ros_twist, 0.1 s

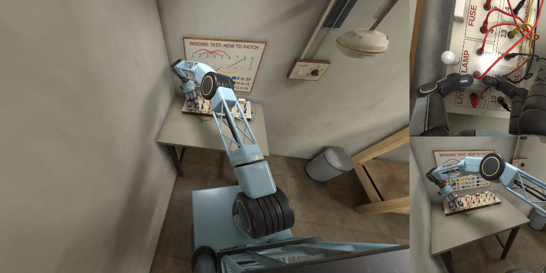R 917 158 59, -10 -38 -92, -99 16 4, 17, tips 0 -21 158, 30 125 157, 0 19 160, -30 126 156. Base. Camera 13 195 787, 58 -7 -81, -12 -99 0

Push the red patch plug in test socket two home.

twist: {linear: {x: -0.004, y: -0.008, z: 0.031}, angular: {x: 0.15, y: 0.21, z: 0.14}}
gripper: {position: 0.016}
thumb: {thumb_x: 0.000, thumb_y: 0.000, thumb_z: 0.000}
index: {index_x: 0.000, index_y: 0.000, index_z: 0.000}
middle: {middle_x: 0.000, middle_y: 0.000, middle_z: 0.000}
ring: {ring_x: 0.000, ring_y: 0.000, ring_z: 0.000}
cmd_vel: {linear: {x: 0.000, y: 0.000}, angular: {z: 0.00}}
